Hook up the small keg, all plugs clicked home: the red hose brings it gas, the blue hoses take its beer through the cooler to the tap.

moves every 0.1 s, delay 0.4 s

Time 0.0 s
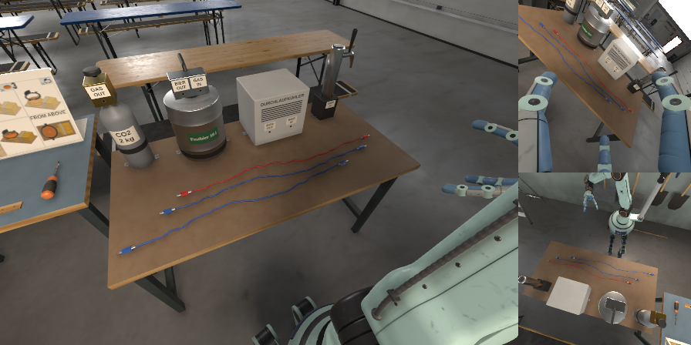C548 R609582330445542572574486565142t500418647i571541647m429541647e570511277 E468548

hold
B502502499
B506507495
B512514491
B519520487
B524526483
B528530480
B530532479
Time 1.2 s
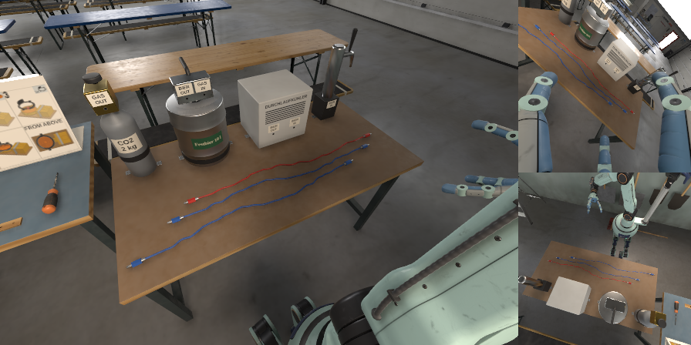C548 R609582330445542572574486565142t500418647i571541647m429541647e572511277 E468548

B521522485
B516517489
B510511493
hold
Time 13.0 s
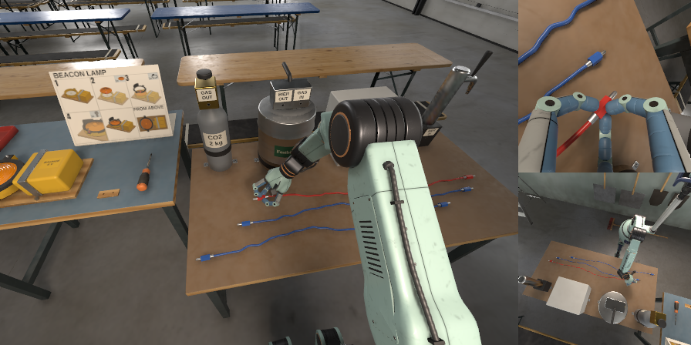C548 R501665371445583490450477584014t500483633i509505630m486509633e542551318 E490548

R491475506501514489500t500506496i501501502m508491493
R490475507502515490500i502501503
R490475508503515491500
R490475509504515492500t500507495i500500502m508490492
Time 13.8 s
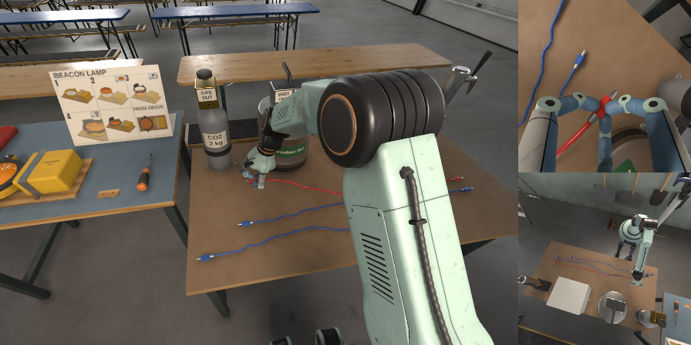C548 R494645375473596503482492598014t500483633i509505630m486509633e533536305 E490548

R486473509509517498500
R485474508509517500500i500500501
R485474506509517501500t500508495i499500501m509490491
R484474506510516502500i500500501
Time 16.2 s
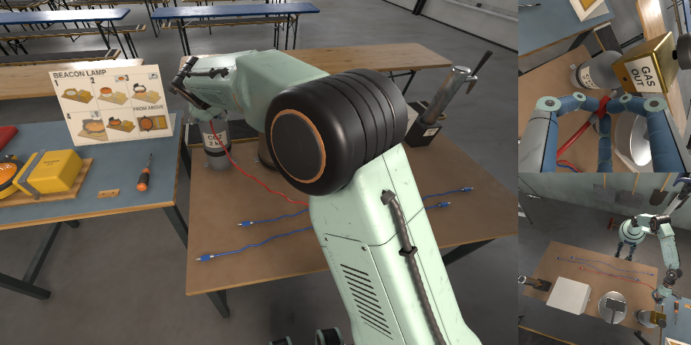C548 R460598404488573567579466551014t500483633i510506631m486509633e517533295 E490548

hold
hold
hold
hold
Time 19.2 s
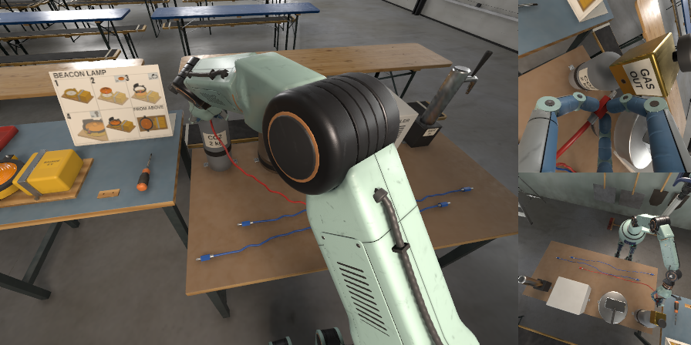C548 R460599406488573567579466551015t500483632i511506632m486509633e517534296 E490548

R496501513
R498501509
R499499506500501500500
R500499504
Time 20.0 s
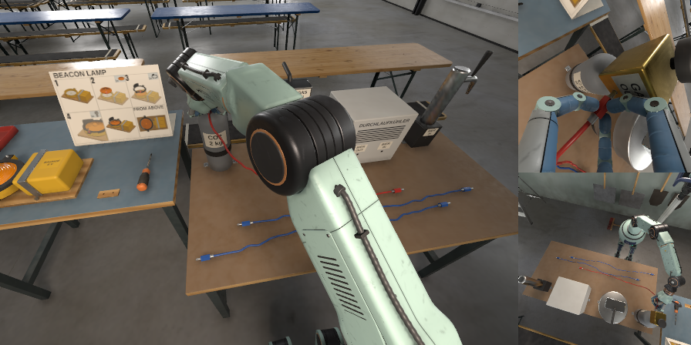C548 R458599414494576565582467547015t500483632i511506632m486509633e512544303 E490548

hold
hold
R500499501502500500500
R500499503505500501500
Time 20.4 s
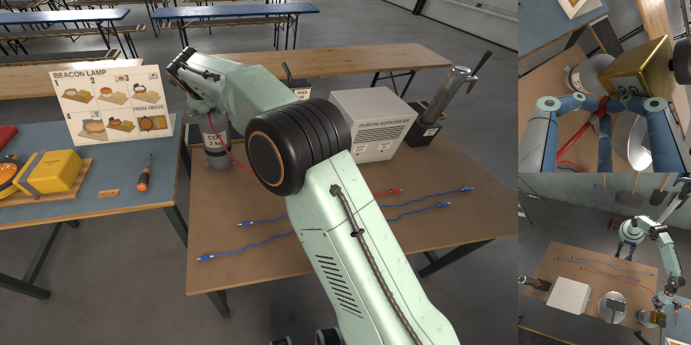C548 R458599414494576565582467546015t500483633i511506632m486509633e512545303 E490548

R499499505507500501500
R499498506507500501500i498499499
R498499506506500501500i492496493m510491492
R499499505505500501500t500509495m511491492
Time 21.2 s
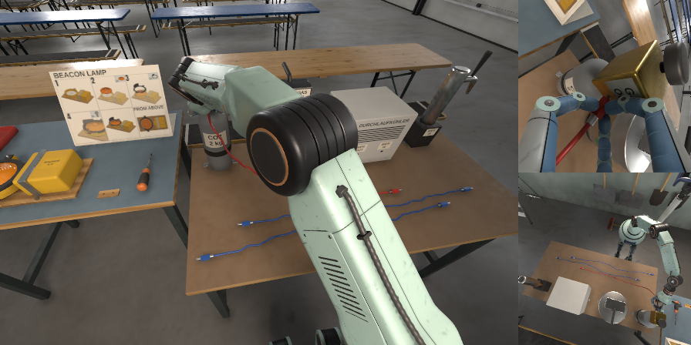C548 R457599417493568573583463542012t500482632i506504629m485508633e512543302 E490548

hold
hold
hold
hold
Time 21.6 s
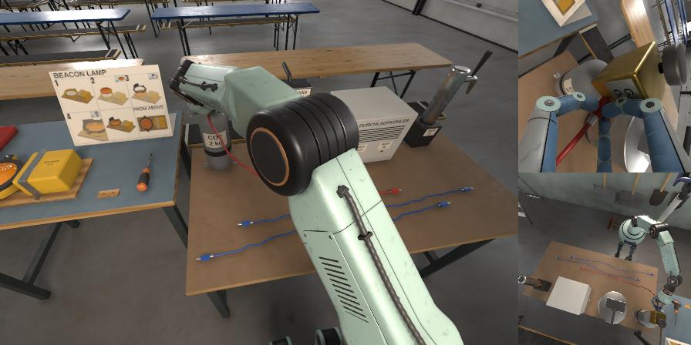C548 R457599417492567574583463542011t500482633i505503627m485508633e512543302 E490548

R500500500t500505497m506495496
R501501498t500500499i499500500m501500500
R501502494t500498500i502501500m498501500
R501502490t500496500i503502500m497501500
R501503489t500497500
R501504491t500499500i502501500
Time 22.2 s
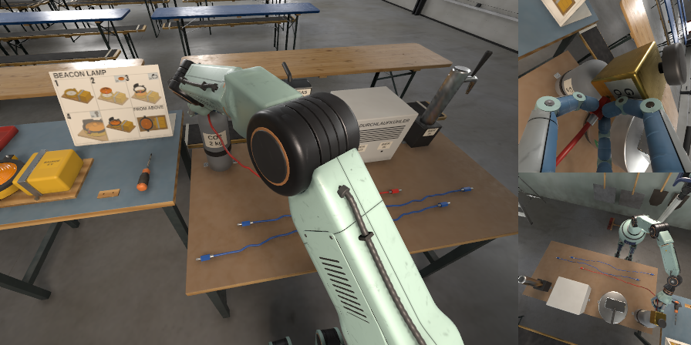C548 R457599416492567574583463542011t500482633i505503628m485508633e512542301 E490548

Rt500501500i506504502m501500499
R501501499t500502500i507504503
Ri507504504
R500500500
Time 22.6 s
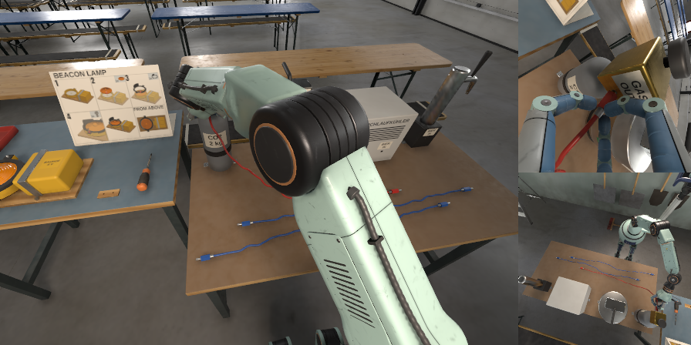C548 R458600413492567574583463542017t500479633i507504628m482510633e513540299 E490548

hold
Rt500506500i497498501m504498500
hold
R500500501t500505500i496498500m504498500
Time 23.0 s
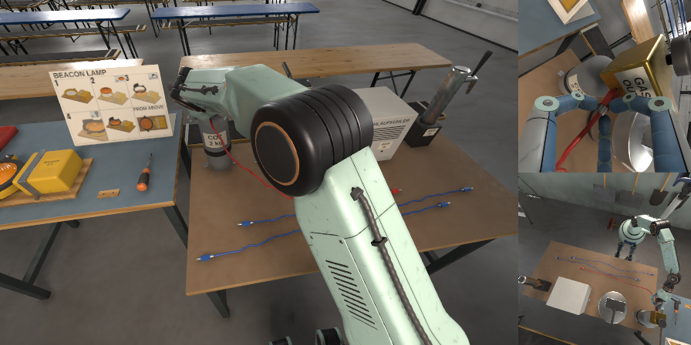C548 R458600412492567574583463542021t500481633i514508631m483510632e514539299 E490548

R500500502t500505500i496498500m504497500
Rt500502500i500501500m499500500
R500500503t500503498i495497497m505497497
R499500505t500502497m505497496
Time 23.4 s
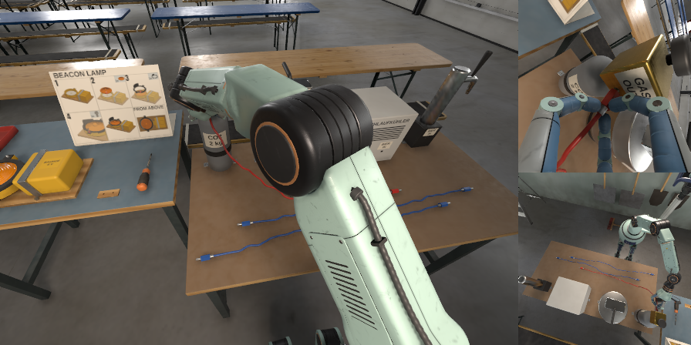C548 R458600412492567574583463542015t500485633i513508633m486509633e514539299 E490548

R499499507i496497497
R500499508i499499499
R499499509
R499500511t500502500i501501501m506497496
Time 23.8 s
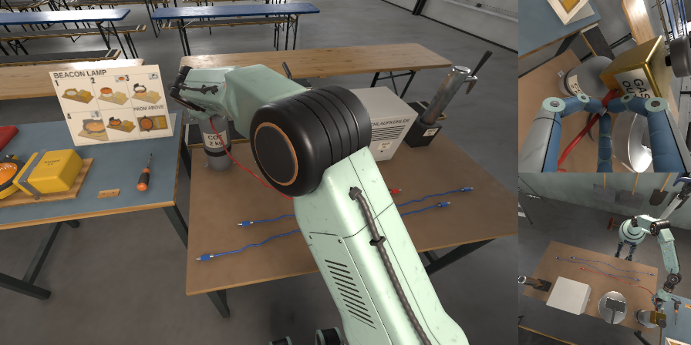C548 R458600413492567574583463542011t500488632i510506632m487508633e514539299 E490548

R499500511t500501501i499500500m506497497
R499501512
hold
hold
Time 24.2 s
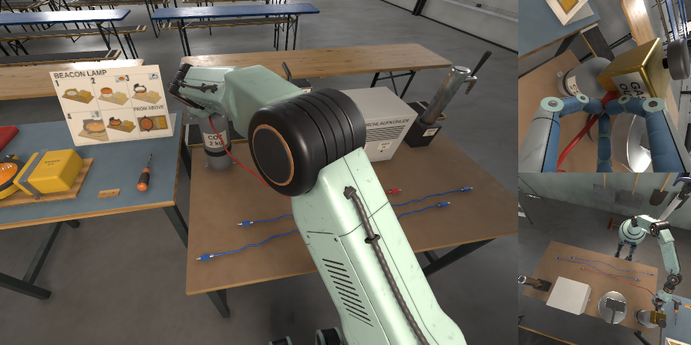C548 R457599414493567574583463542010t500487630i508505630m485507632e513540301 E490548

R501503503
R501503498
R502504495t500502500
R502504494
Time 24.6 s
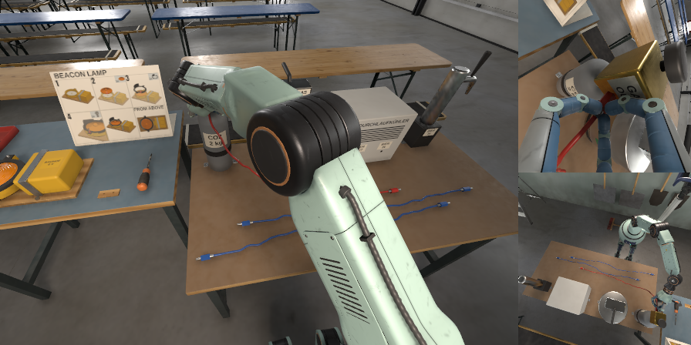C548 R457599416492567574583463542010t500487630i508505630m485508632e512542302 E490548

R502502495t500503499i500499499m503495497
Rt500504498i497498498
R500501499t500506497i496498498m504494497
Rt500506496i496498498m504493496
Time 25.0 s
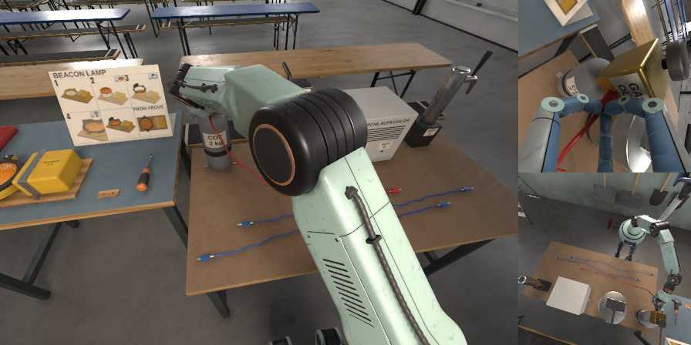C548 R458599414492567574583463542009t500487631i508505631m488509632e513540300 E490548

Rt500507496i497498498m505492496
Rt500507495i497498498m505491495
Rm506492495
R501501498t500503498i499500500m503495498
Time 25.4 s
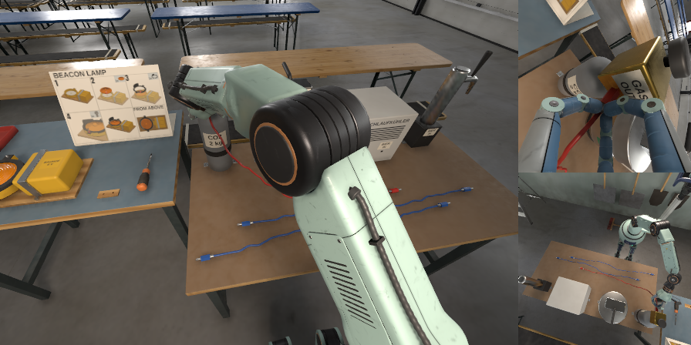C548 R458600413492567574583463542007t500488632i506504629m489509632e514539299 E490548

R501500496t500499500i501501501m499500500
R501498492t500497500i503502501m497501500
R501496487t500495500i505503500m495503500
R503493481t500486501i515509502m487506500
R504491474t500486500i517510503m488505500
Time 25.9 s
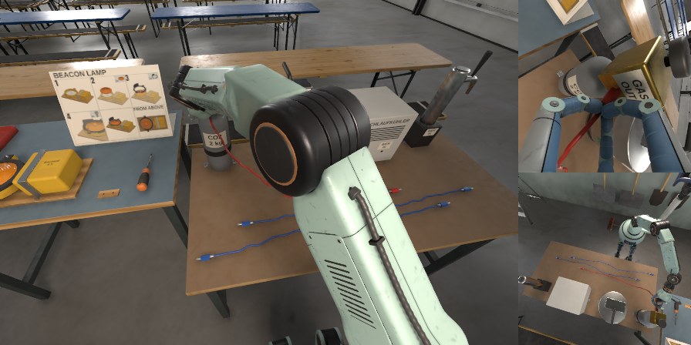C548 R458600413493567574583463542004t500488632i504502628m490509632e514539299 E490548

R505488466t500490500i514508503
R506486460t500496500i508504502
R507488462i504502501m498500500
R506492471
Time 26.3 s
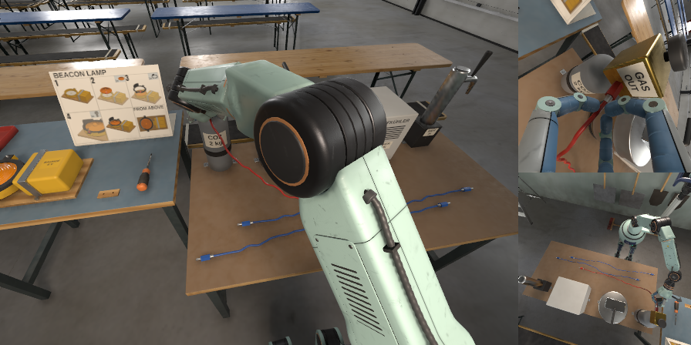C548 R459598407492567574583463542017t500481632i510506629m484512632e516534295 E490548

R503496483
Ri501500501
R500500500
hold
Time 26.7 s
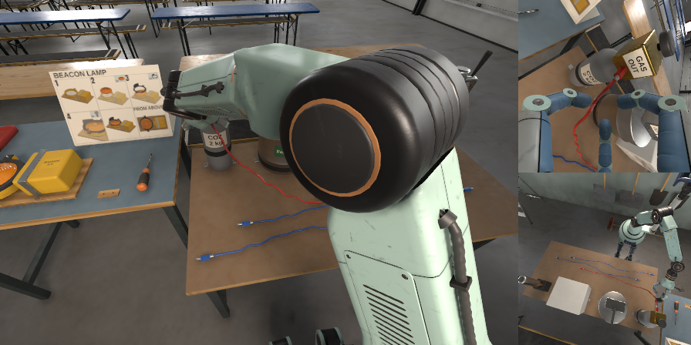C548 R461593392492566574583463542040t500471633i524514632m476515632e521524285 E490548

hold
R503502500499501500500
R508505500499502500500
R517511500498504499500
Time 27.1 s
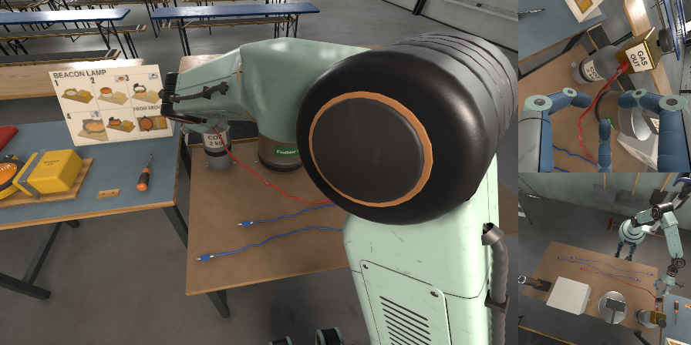C548 R462592387492567574583463542042t500471633i525514633m475515632e523522281 E490548

R526517500496506498500
R535523500495507498500
R542527499494509498500
R547527498494511497500
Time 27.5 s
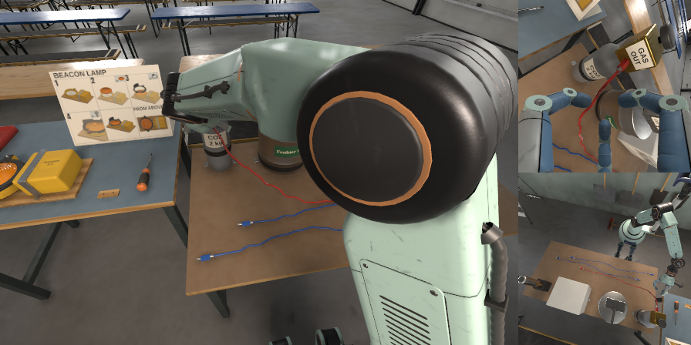C548 R463593387493567573583463541042t500471633i525514633m475515632e523522282 E490548

R547526497494511497500
R547525497494511497500
R548525497494511497500
R548524497495511497500
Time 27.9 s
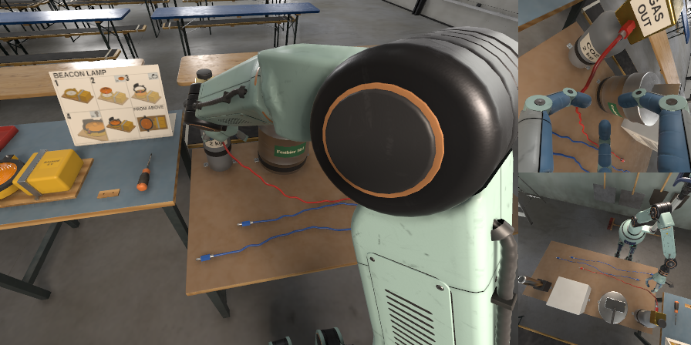C548 R476601387501572570586464536042t500471633i525514633m475515632e526521283 E490548

R548523496495512497500
R548522496495512498500
R548522497495512498500
R550522497496513498500
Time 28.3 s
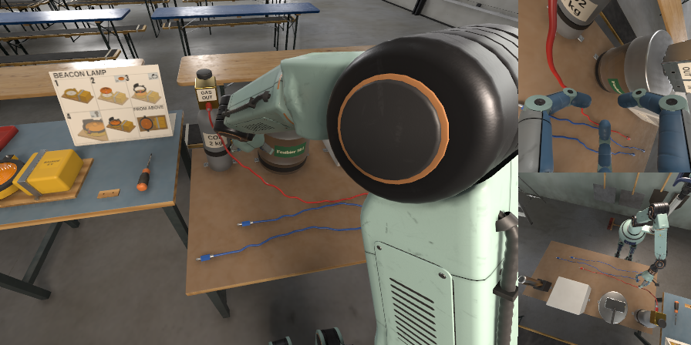C548 R497612386515577562590463525042t500471633i525514633m475515632e530521285 E490548

R550521497496513498500
R550520497496513498500
R549520498497514498500
R549519499498514498500
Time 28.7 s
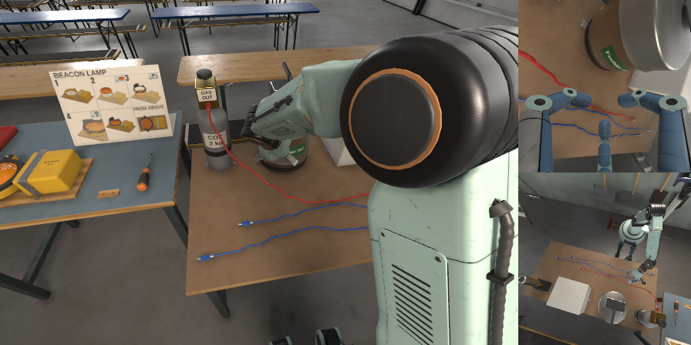C548 R521624384529581551592461510042t500471633i525514633m475515632e533523289 E490548

R551519500498514498500
R551519502498514498500
R551519503499515498500
R550519505500515499500
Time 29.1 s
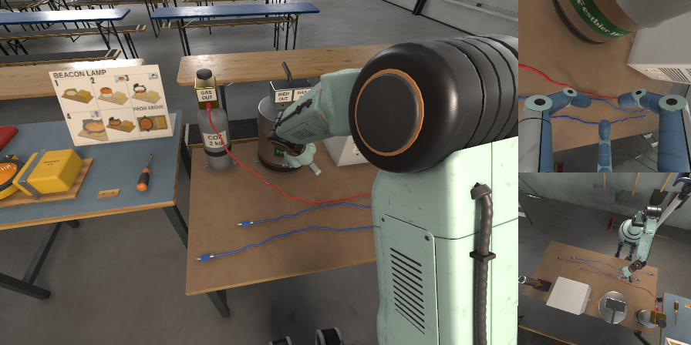C548 R543633382540583540591459494042t500471633i525514633m475515632e537526294 E490548

R550519506501514499500
R550518507501513498500
R551518509502514498500
R551518511503514499500
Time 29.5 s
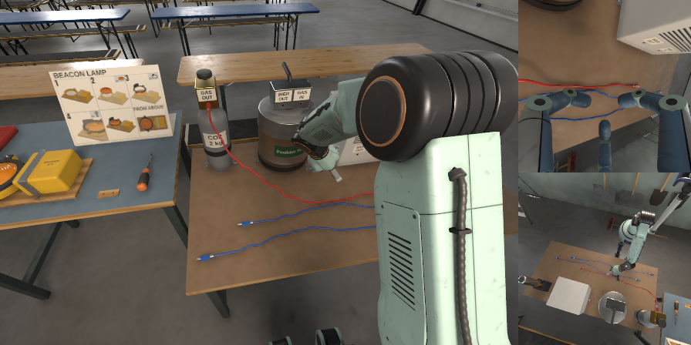C548 R565641383549583528587457476042t500471633i525514633m475515632e543531302 E490548

R550518513504513499500
R549517514505512498500
R549517514506512498500
R550516515507512498500
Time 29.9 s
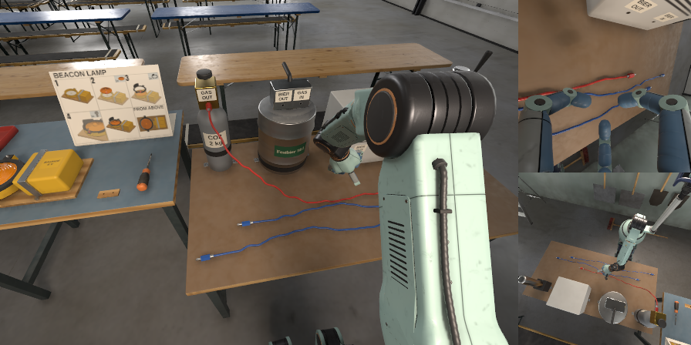C548 R585648385554582519580456460042t500471633i525514633m475515632e551540311 E490548

R550516516507512498500
R546515515507510498500
R541513513507509498500
R531509510506506498500
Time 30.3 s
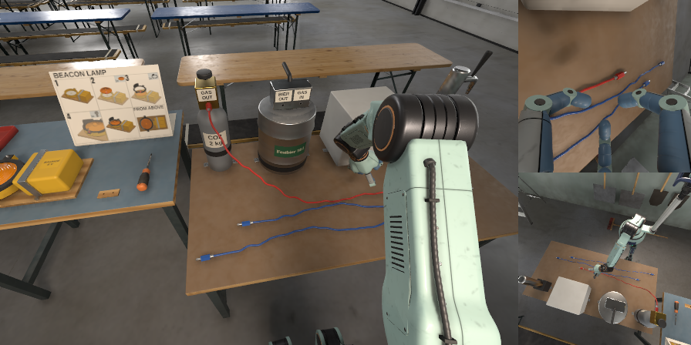C548 R609657391559580512568458440042t500471633i525514633m475515632e561551319 E490548

R520506507504504499500
R511503503
hold
R500500501
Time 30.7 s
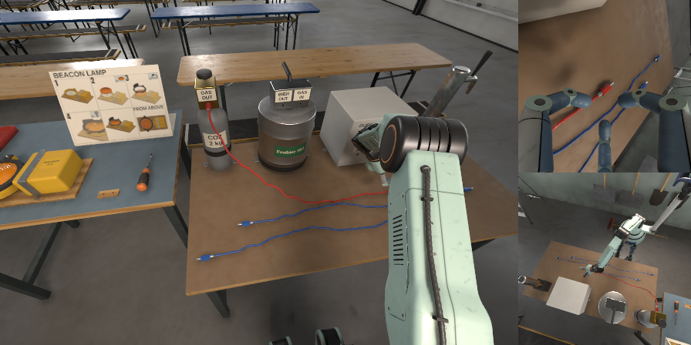C548 R629663397562578509556463426042t500471633i525514633m475515632e571565324 E490548

hold
hold
hold
R502504498
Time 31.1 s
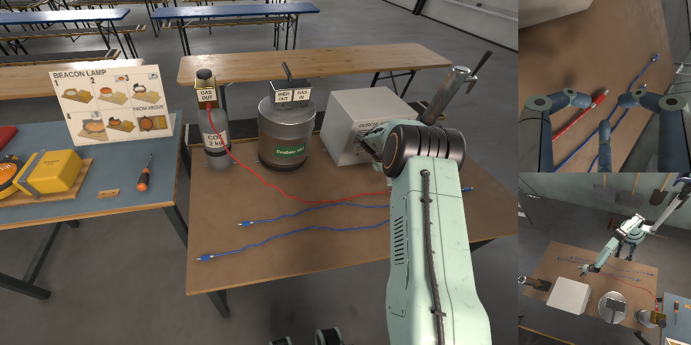C548 R635665399563577509553465423042t500471633i525514633m475515632e574569325 E490548

R506509496
R511517493
R515524490501501500500
R516526489
R513526491
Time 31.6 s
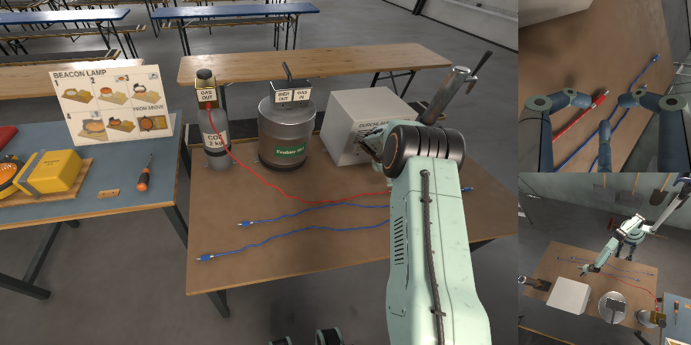C548 R636666399563577509553465423042t500471633i525514633m475515632e574569325 E490548

R508523494
R504518497
R501512499
R500508500
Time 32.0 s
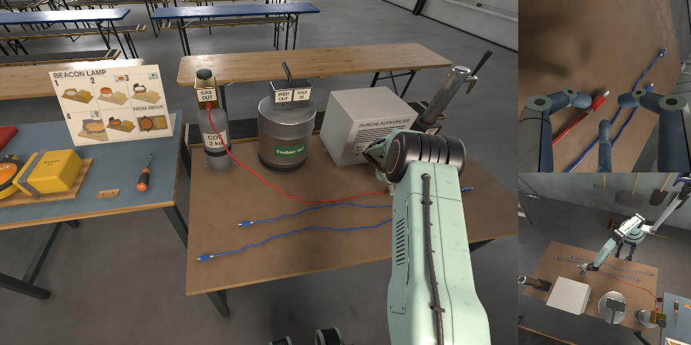C548 R642676395563577509552466422042t500471633i525514633m475515632e577574326 E490548

hold
hold
R500500500
hold
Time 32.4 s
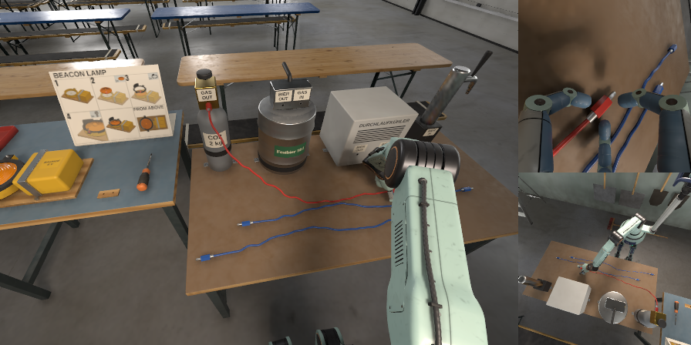C548 R644683393563577509552466422042t500471633i525514633m475515632e579579326 E490548

Rt500506500i495498500m504498500
hold
R501501500i495497500m504498500
R501502500t500503500i496497500m504497500
R501502500i496497500m504497500
R500502500t500503500i495497500m504497500
R500503499t500503500i495497500m504498500
